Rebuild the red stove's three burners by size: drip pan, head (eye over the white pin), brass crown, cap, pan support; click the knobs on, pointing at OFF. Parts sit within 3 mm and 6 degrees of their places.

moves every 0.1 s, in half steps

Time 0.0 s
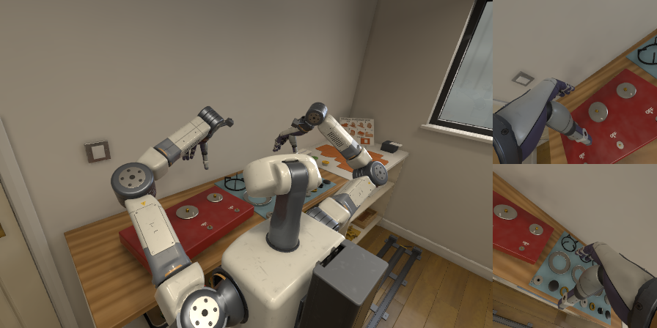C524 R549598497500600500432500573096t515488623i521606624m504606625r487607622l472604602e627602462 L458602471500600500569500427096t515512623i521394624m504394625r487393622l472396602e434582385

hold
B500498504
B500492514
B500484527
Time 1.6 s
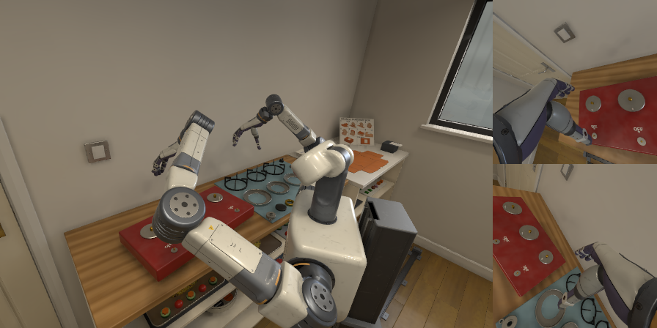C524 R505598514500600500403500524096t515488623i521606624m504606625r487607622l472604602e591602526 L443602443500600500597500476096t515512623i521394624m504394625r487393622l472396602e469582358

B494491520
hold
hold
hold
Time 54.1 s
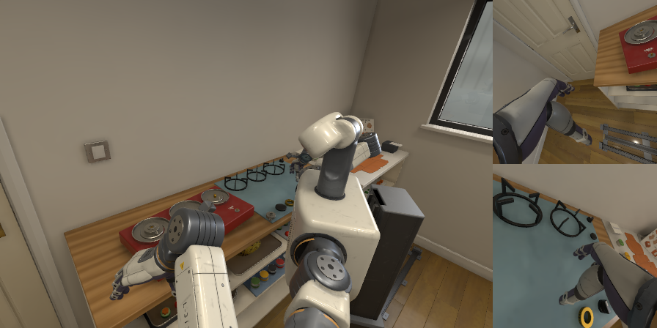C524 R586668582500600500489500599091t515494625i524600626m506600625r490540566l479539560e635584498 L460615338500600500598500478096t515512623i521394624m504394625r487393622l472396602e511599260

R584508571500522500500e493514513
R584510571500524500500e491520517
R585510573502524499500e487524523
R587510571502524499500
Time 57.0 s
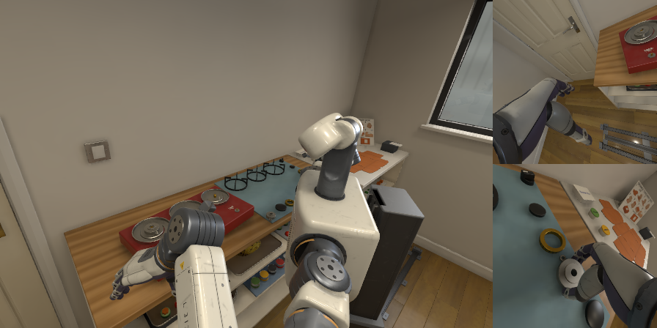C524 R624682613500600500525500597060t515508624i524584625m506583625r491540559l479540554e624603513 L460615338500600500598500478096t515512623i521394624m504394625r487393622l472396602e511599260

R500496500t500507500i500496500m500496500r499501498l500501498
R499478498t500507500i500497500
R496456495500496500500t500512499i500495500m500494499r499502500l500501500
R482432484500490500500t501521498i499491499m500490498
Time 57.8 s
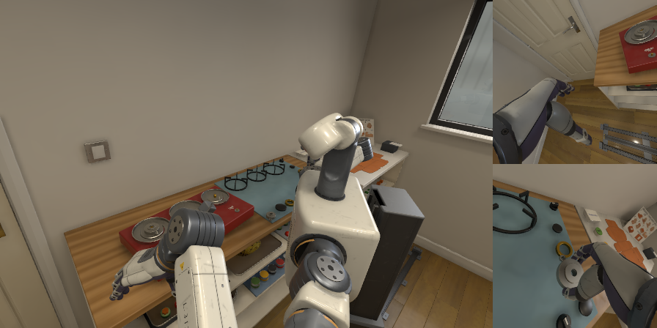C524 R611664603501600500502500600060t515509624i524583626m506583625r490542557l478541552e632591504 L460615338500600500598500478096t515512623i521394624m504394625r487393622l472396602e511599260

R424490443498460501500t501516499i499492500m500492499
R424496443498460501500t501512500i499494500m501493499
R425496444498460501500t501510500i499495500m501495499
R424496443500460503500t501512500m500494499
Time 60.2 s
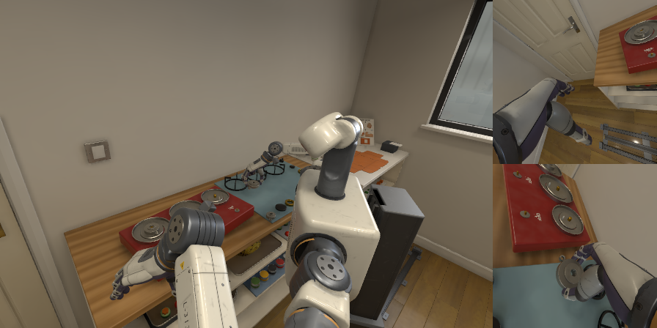C524 R516658532500600501401500486060t515508625i524583626m506583625r490543556l478542551e620600516 L460615338500600500598500478096t515512623i521394624m504394625r487393622l472396602e511599260

R425494444500460500500t501526497i499487499m500488498
R425496444498462501500
R427494446498462501500t501523497i499489499m500489498
R427494443500462500500t501520498i499490499m500490498
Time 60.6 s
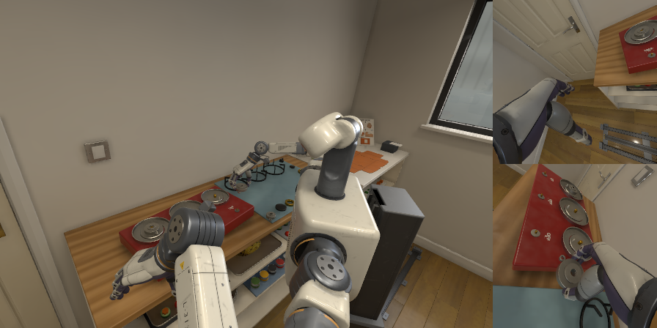C524 R500657520500600500409500458060t515509625i524583626m506583625r490543556l478542551e604602526 L460615338500600500598500478096t515512623i521394624m504394625r487393622l472396602e511599260

R427494443500462500500t501518498i499491499m500491498
R426494441500462500500t501516498i499492499m500492498
R424494443500462500500t501515499
R425494444500460500500t501514499i499493500m500493499
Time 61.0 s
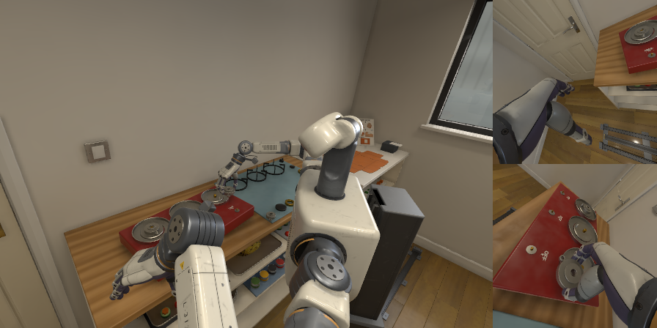C524 R484656508500600500425500434060t515508624i524583625m506583625r490543556l478542551e584604532 L460615338500600500598500478096t515512623i521394624m504394625r487393622l472396602e511599260

R425494444498460501500t501512500i499495500m500495500
R425494444498462501500t501510500i499496500
R427496443500462500500m500495499e391504497
R427496443501462502500t501513500i499494500m500494499
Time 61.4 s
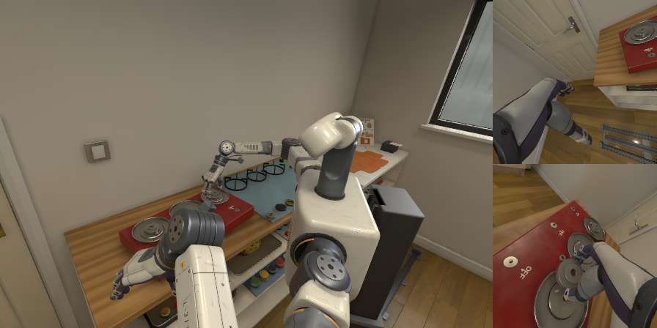C524 R468655496500600500447500415061t515508624i524584626m506583626r490543556l478542551e561607533 L460615338500600500598500478096t515512623i521394624m504394625r487393622l472396602e511599260

R427494446501462502500t501518498i499492499m500492498
R428494445500462500500t501520498i499491499m500491498
R428494445500462500500t501521498i499490499m500490498
R434496448500466500500t501519498m501491498
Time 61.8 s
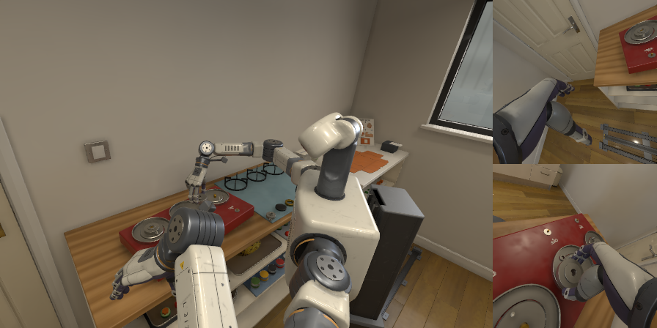C524 R453654485500600500472500404060t515508624i524584625m506583625r490543556l478542551e538608527 L460615338500600500598500478096t515512623i521394624m504394625r487393622l472396602e511599260

R440498453501470502500t500515499i499493500m501493499
R452502462501474502500t500512499i499494500m501494499e432498462
R463506473500480500500t500510500i499495500m500495499
R479512486500490500500t500509500
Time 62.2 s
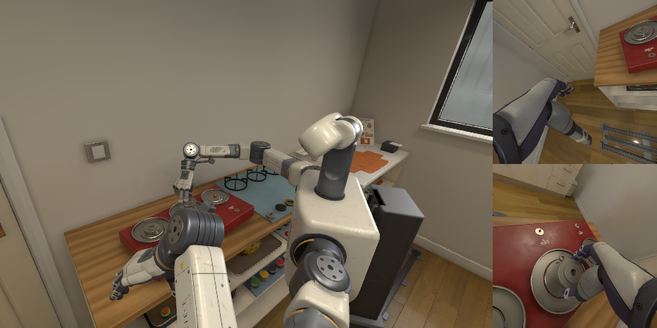C524 R443655478500600500489500401061t515508624i524584625m506583625r490543556l478542551e522608519 L460615338500600500598500478096t515512623i521394624m504394625r487393622l472396602e511599260

R493518495t500511500i499494500
R500518500t501516499i499492500m500493499
R501516502t501522498i499490499m500490498
Rt501523497i499489499m500489498
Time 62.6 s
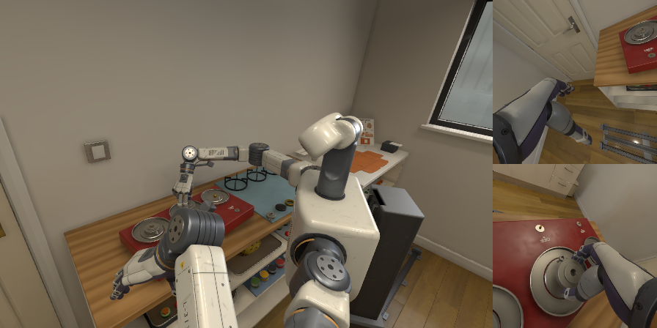C524 R443659478500600500489500401060t515508625i524583626m506583625r490543556l478542551e521610518 L460615338500600500598500478096t515512623i521394624m504394625r487393622l472396602e511599260

hold
Rt501520498i499490499m500490498
Rt501516499i499492500m500492499
R500500500t500511500i499495500m501495500r500501499
R499502498t500509500i499496500m501496500
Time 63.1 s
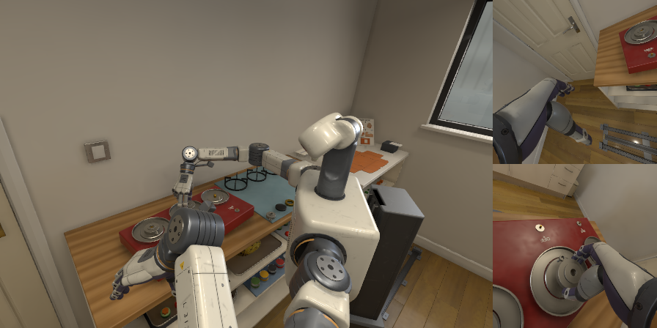C524 R443659478500600500489500401061t515508625i524584626m506583626r490543556l478542551e521610518 L460615338500600500598500478096t515512623i521394624m504394625r487393622l472396602e511599260

R499506498t500508500r499500500
R499510498t500514499i499493499m500493498r500499501l501499501
R500514500500500497500t501522498i499489499m500489498
R500512500t501527496i499487498m500487497
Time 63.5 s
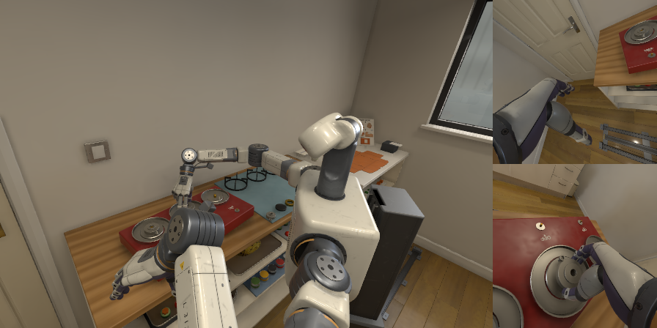C524 R443661477501600501489501401060t515508625i524583625m506583625r490542557l478541552e521611518 L460615338500600500598500478096t515512623i521394624m504394625r487393622l472396602e511599260

R500510500500500500500t501525497i499488499m500489498r500501500
R502506499t501522497i499490499m500490498r500501499l500501499
Rt501517499i499492500m500492499
Rt501513499i499494500m500494499
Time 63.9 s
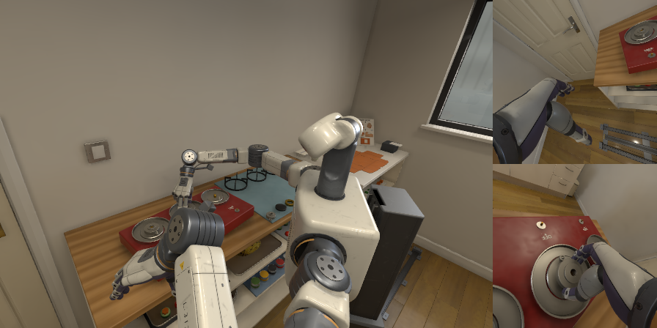C524 R443662477500600500489501401060t515508624i524584625m506583625r490543556l478542551e521612518 L460615338500600500598500478096t515512623i521394624m504394625r487393622l472396602e511599260

R500500500t501510500i499495500m500495499
Rt501509500i499495500m500495499
R500506500t501511500i499494500m500494499
R500510500t501516499i499492500m500493499
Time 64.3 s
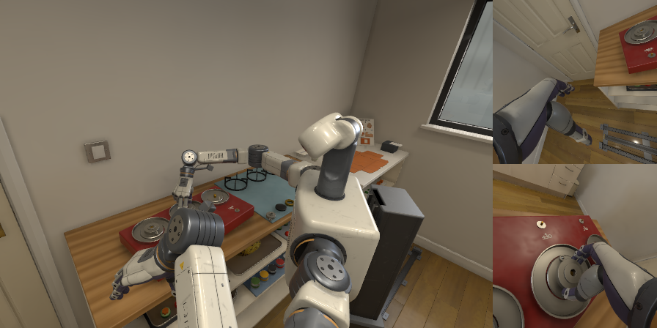C524 R443663477500600500489501401061t515508625i524584626m506583625r490543556l478542551e521612518 L460615338500600500598500478096t515512623i521394624m504394625r487393622l472396602e511599260

R500512500t501522498i499489499m500490498
R500508500t501524497i499488499m500489498
Rt501523497i499489499
Rt501521498i499490499m500491498
Rt501518498i499491499
Rt501515499i499493500m500493499
R500502500t500511500i499495500m500495500
R500500500t500504500i500498500m500498500
Rt500499500i500501500m500501500
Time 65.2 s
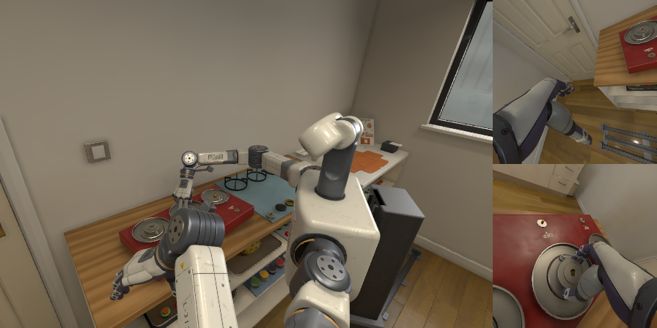C524 R443665477500600500489500401061t515507625i524584625m506583625r490543556l478542551e521613518 L460615338500600500598500478096t515512623i521394624m504394625r487393622l472396602e511599260

Rt500497500i500503500m500503500
R500496500t500496500i500505500m500505500
R504478502t500492500i500509500m500511500r500498504l501498502
R512460503500504500500t500495500m500508500r500499504l501497504e511476511
R540450509500514500500i500504500r500498507l500499504
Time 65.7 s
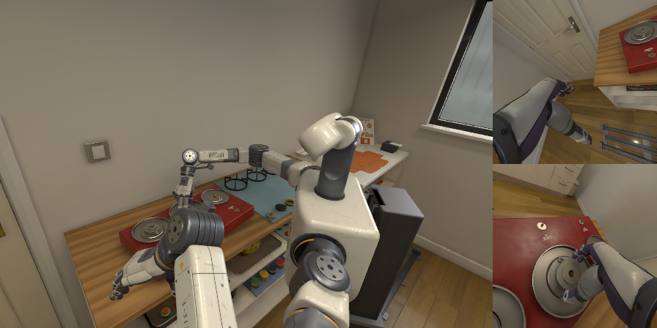C524 R444661478500600501488501401078t515500625i524593626m506593625r490542559l479540553e522611519 L460615338500600500598500478096t515512623i521394624m504394625r487393622l472396602e511599260

R571454515500524500500r500500504l500499503
R595472524500532500500r500500504
R607492525500536500500r500500502l500500502
R609506526500538500500r500500502l500500502
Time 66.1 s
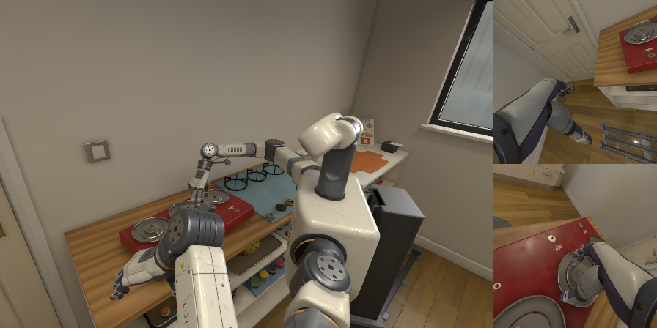C524 R462654482500600501467501405079t515500624i524593626m506593625r490541564l478539556e544608529 L460615338500600500598500478096t515512623i521394624m504394625r487393622l472396602e511599260

R610510523498538501500r500500502
R610510523497536500500r500500502l500500502
R608510524499536498500r500499501
R608512524500536500500r500499501
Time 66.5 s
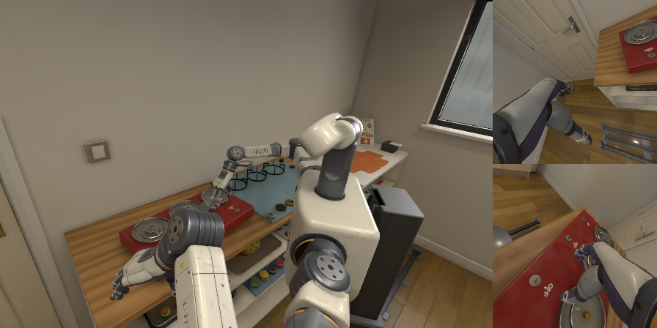C524 R485656487500600500443500418079t515500624i524593626m506593625r490541566l478540558e574606533 L460615338500600500598500478096t515512623i521394624m504394625r487393622l472396602e511599260

R608512524500536500500l501500501
R608512524499536498500e644484463 Le499500498
R608512524499536498500e643486448
R608512524500538500500e642484431
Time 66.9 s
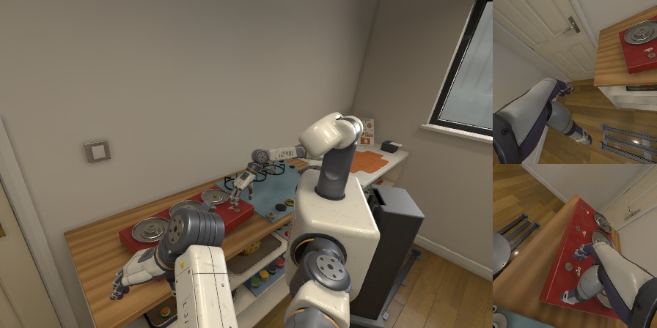C524 R508659492500600500423500436079t515500624i524593626m506593625r490540566l479540559e604603525 L460615338500600500598500478096t515512623i521394624m504394625r487393622l472396602e511599260

R609512526502538499500e635480416
R608516524499536498500e625478404
R604524525499536498500e613480395
R594540522500532500500e593482398
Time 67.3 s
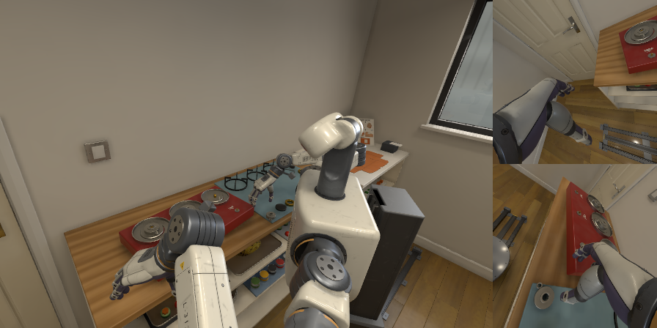C524 R531663497500600500408500460079t515500624i524593626m506593625r490540566l479540559e632598505 L460615338500600500598500478096t515512623i521394624m504394625r487393622l472396602e511599260

R575554517500526500500e560490422
R547558511502516499500e529496459
R522550508
R505530503499502498500
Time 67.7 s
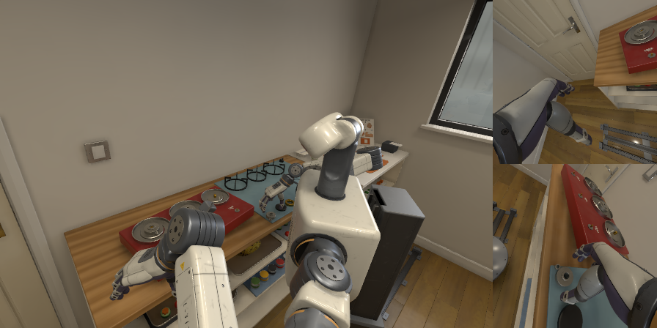C524 R542674499500600500404500472079t515500624i524593626m506593625r490540566l479540559e640597495 L460615338500600500598500478096t515512623i521394624m504394625r487393622l472396602e511599260

hold
hold
hold
hold
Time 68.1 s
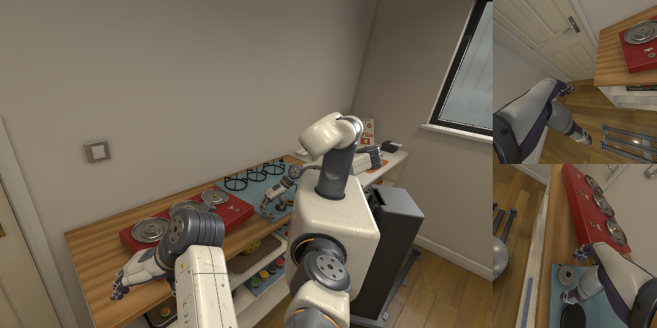C524 R542675499500600500404500472079t515500624i524593626m506593625r490540566l479540559e639597495 L460615338500600500598500478096t515512623i521394624m504394625r487393622l472396602e511599260

R498504501500492500500i499501500m500501500
R498508501500484500500
R497512500501482502500
R499514498501486502500
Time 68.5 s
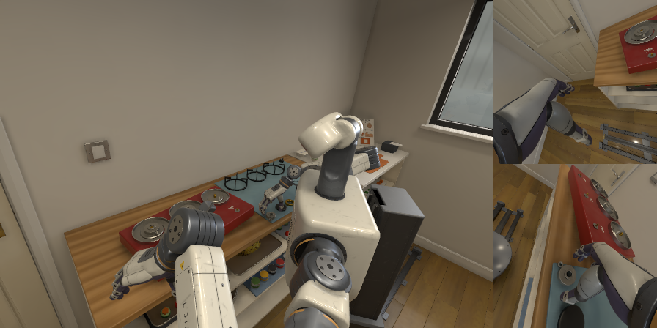C524 R542677499500600500407500464079t515500624i523594626m506594625r490540566l479540559e638599497 L460615338500600500598500478096t515512623i521394624m504394625r487393622l472396602e511599260

R500510500500492500500
hold
hold
hold
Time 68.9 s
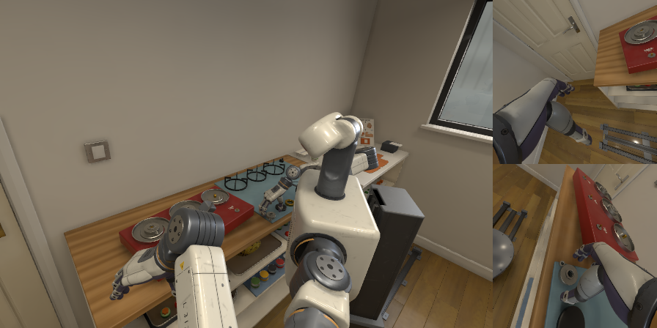C524 R542678499500600500408500460080t515500624i523594626m506594625r490540566l479540559e638599498 L460615338500600500598500478096t515512623i521394624m504394625r487393622l472396602e511599260

R500516500502498499500t500511500i500489500m500488500
R500532500
R501526502t500511500i500489500m500488500
Rt500510500i500489500m500488500
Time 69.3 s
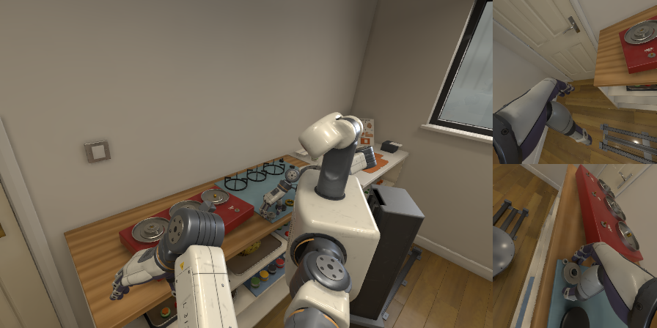C524 R542682499500600501409501460058t515510625i523584626m506583625r490540566l479540559e636600500 L460615338500600500598500478096t515512623i521394624m504394625r487393622l472396602e511599260

Rt500510500i500490500m500495500
Rt500508500i500495500m500495500
Rt500502500i500496500m500497500
Rt501505499i500495499m500496499r500500499
Rt502523494i499486497m500488496r500500497l500500498
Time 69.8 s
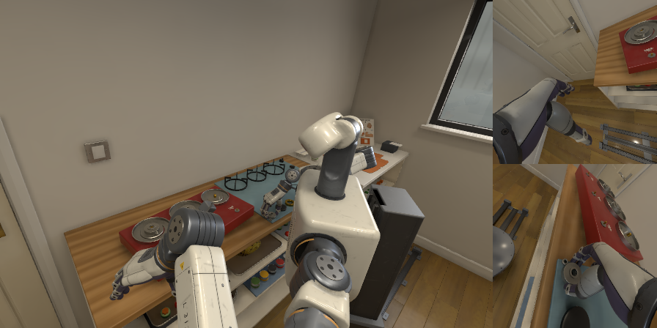C524 R542682499500600501409500460043t515517625i523575626m506575625r490540566l479540559e636600500 L460615338500600500598500478096t515512623i521394624m504394625r487393622l472396602e511599260

Rt504539486i498479494m499482493
Rt504540485i498479494m499482493r500500497l500500497
Rt503538487i498478494m499481494r500500497
Rt502533489i498480495m500483495l501501498
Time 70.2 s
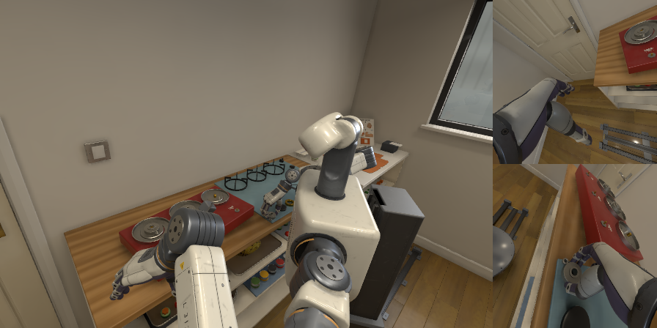C524 R542682499500600501408501460039t515520624i524574625m505574624r490540563l479540556e636600500 L460615338500600500598500478096t515512623i521394624m504394625r487393622l472396602e511599260

Rt502525493i499484497m500487497r500500497l501501498
Rt501517496i499488498m501491498r500500497l501501498
Rt501509498i499493499m501495499l500500498
Rt500507499i499494499m501497499r500501497l500500498
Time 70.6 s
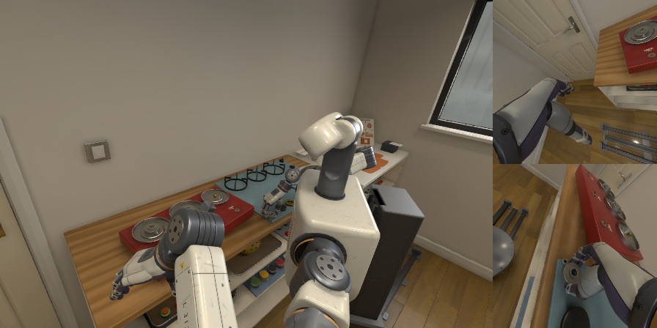C524 R542682499500600501409501460040t515518624i524574625m506574625r491540559l479541554e636600500 L460615338500600500598500478096t515512623i521394624m504394625r487393622l472396602e511599260

Rt500505500i499495500m500498500l500500498
Rt500507500r499501499l500501499
Rt501512498i499494499m500496499r499502499
R500498500t502515497i499492498m500494498
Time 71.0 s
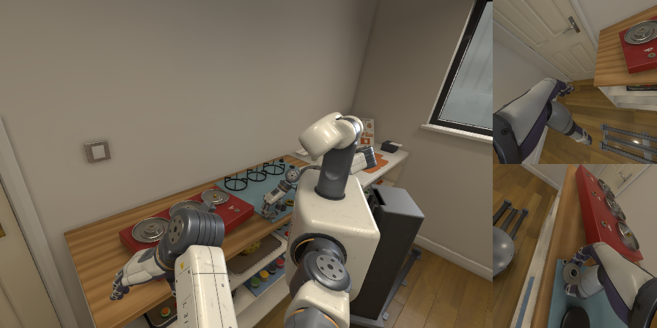C524 R542682499500600500409500460042t514517625i524574626m506574625r490541557l479541552e636600500 L460615338500600500598500478096t515512623i521394624m504394625r487393622l472396602e511599260

R497482500t502513498i499493499m500495499l500500499
R494458499500498500500i499493499r500501499l500500499e509500488
R481434502500492500500t501515498i499491499m500494499
R464422506500484500500t501513498i499492499m500495499
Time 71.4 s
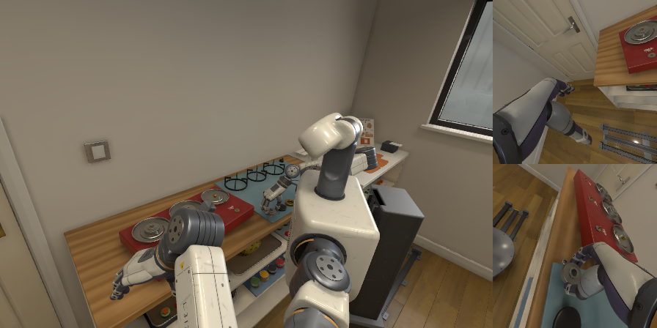C524 R541674500500600501409500458041t515518624i524574626m506574625r490543556l478542551e637600499 L460615338500600500598500478096t515512623i521394624m504394625r487393622l472396602e511599260

R439430510500474500500i499492498m500494498
R420446512500468500500t501512498m500495498
R412466514500464500500t500510499i499493499m500496499
R409478513500462500500i499494499
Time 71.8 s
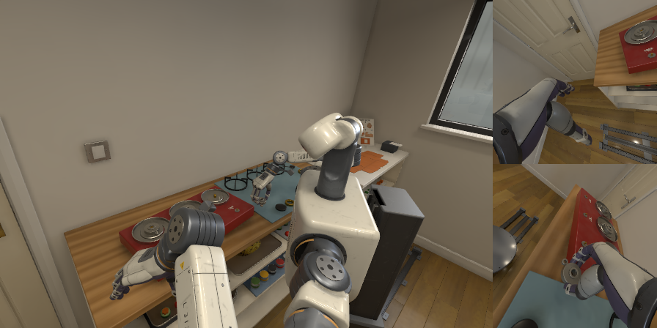C524 R526662502500600501421501439041t515517624i524574625m506573625r490543556l478542551e623601514 L460615338500600500598500478096t515512623i521394624m504394625r487393622l472396602e511599260

R409484511498462501500t501515498i499492499m500494499
R410486512498464501500t501516497
R412488514500464500500t501514498m500495499
R410486512503464500500t501511498i499493499
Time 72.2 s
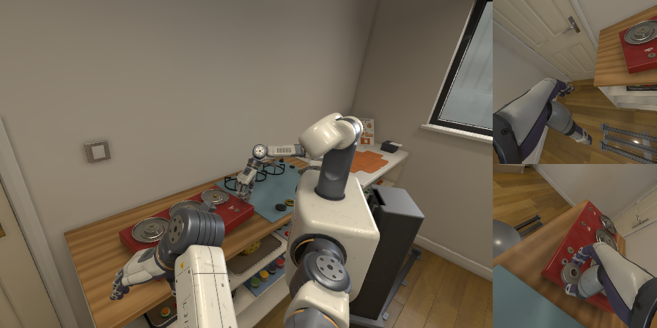C524 R506659505500600500441500419041t515518625i524574626m506574625r490543556l478542551e599604528 L460615338500600500598500478096t515512623i521394624m504394625r487393622l472396602e511599260

R410486512501464502500t501509499i499494499m500496499
R410484512500464500500t501507499i499495499m500497499
R412486514500464500500t501507499
R415488511501464502500r500500501l500500501e384496505 Le500502500
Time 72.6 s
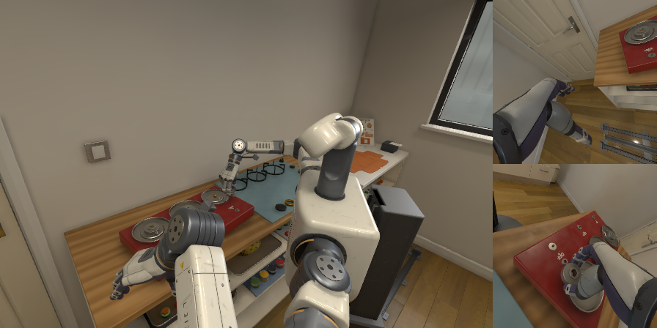C524 R487656508500600500464500407042t515517625i523574626m506573625r490543556l478542551e574606533 L460615338500600500598500478096t515512623i521394624m504394625r487393622l472396602e511599260

R423490509501468502500t501511498i500494499m500496499
R433492509503472500500t501515498i500492499m500495499
R448498508502478499500t501517497i499491498m500494498r500500499l500500499
R461504505500484500500
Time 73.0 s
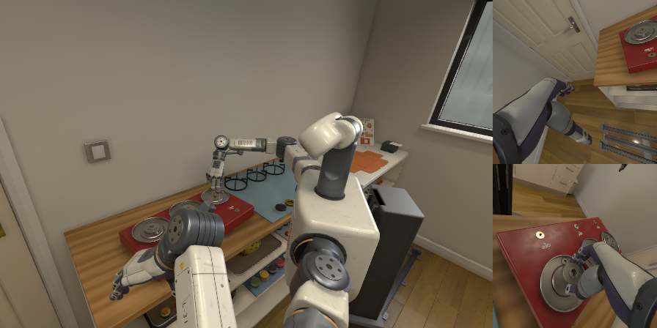C524 R473655510500600501485501401041t515518624i524574626m506573625r490543557l478542552e554605532 L460615338500600500598500478096t515512623i521394624m504394625r487393622l472396602e511600260

R480512503t501514497
R494516502t501513498i499492499m500495499
R501518502
R500516500t501516497
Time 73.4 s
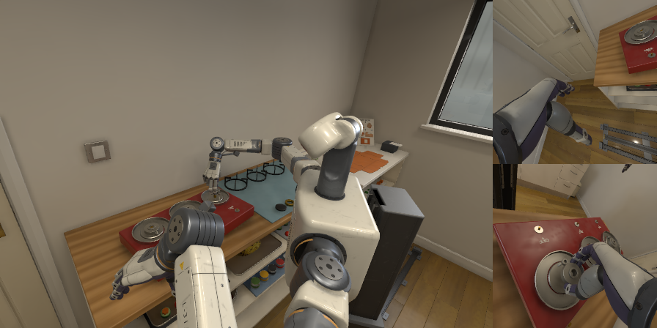C524 R470658510499600500488500401041t515518624i524574626m506573625r490543556l478542551e550606531 L460615338500600500598500478096t515512623i521394624m504394625r487393622l472396602e511600260

Rt501515497m500494498
R500502500t501513498m500495498
Rt501508499i499494499m500497499
Rt500507500i499495499l501500500
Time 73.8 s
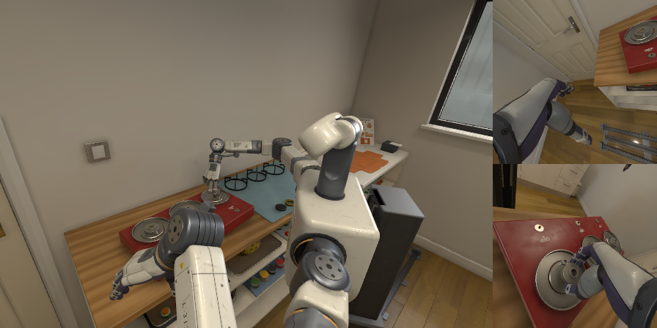C524 R470659510499600501488500401041t515518624i524574626m506574625r490543556l478542551e550606531 L460615338500600500598500478096t515512623i521394624m504394625r487393622l472396602e511600260

R500500500500498500500t501507499
R500504500t501510499i499494499
R500506500t501511498
R500510500t501512498m500496499
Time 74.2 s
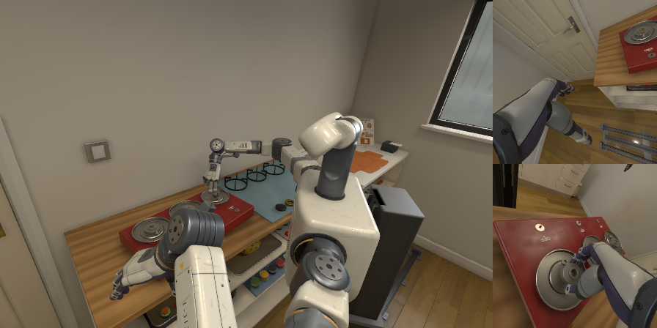C524 R470660510499600500489500401041t515517625i523574626m506574625r490543556l478542551e550607531 L460615338500600500598500478096t515512623i521394624m504394625r487393622l472396602e511600260

R500514500i500493499
R500514500
R500512500
hold
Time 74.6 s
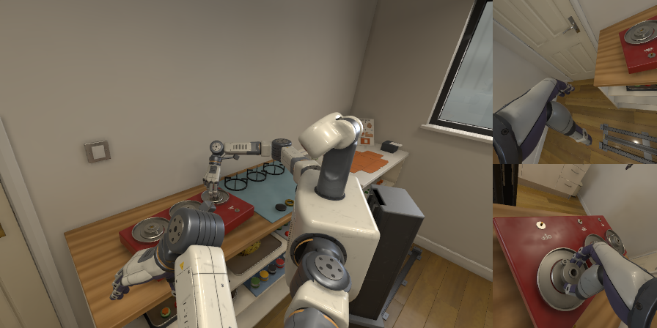C524 R470662510499600500489500401041t515518624i524574626m507574625r490543556l478542551e549608531 L460615338500600500598500478096t515512623i521394624m504394625r487393622l472396602e511600260

hold
Rt501510499i499494499
hold
R500502500m500497500
R500506500t501510499
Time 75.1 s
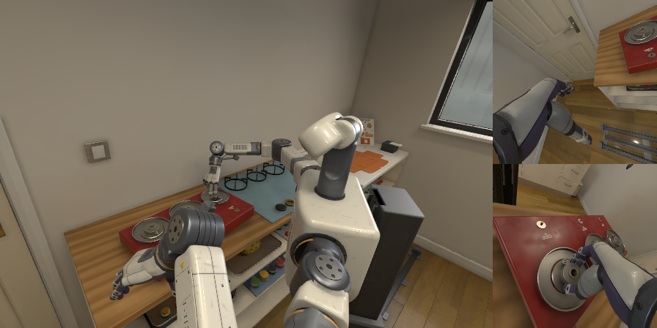C524 R470663510499600501489500401041t515517625i524574626m507574625r490543556l478542551e549608531 L460615338500600500598500478096t515512623i521394624m504394625r487393622l472396602e511600260

R500512500t501509499
R500512500t500508499
R500508500t500507499i499495499m500498499l500500501
R500504500r500500501
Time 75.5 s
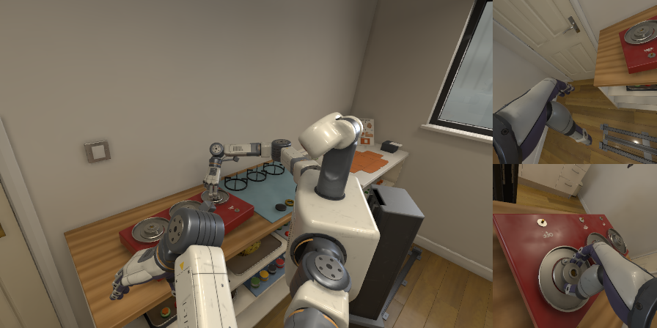C524 R470665510499600500489500401042t515517625i524574626m507574625r490543556l478542552e549608531 L460615338500600500598500478096t515512623i521394624m504394625r487393622l472396602e511600260

Rt501507499
Rt501511498i499494499m500496499
Rt502516497i499492498m500494498
R500502500t501513498i499493499m500495499
R500500500t500504500i500498500m500498500
